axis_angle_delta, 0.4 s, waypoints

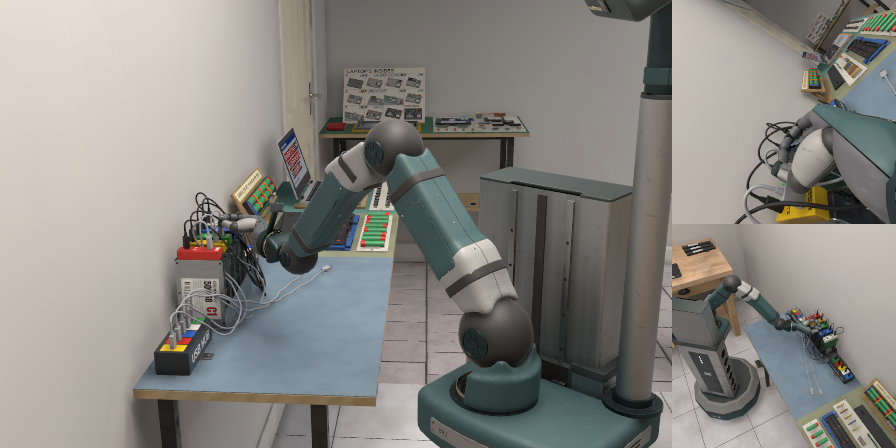R 73 -705 210, 57 -80 19, -79 -59 -15, 0, tips 18 38 105, 19 54 107, 7 43 68. Base. Camera 1019 647 681, -66 -69 -29, -72 70 -2

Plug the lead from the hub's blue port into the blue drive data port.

position: -0.1 0.0 -0.2; rotation: -0.84 0.53 -0.07 0.5; gripper: 0.8; thumb: 0.0 -0.7 0.1; index: -0.2 1.0 0.1; middle: 0.0 0.1 0.5
base: 0.0 0.0 0.0
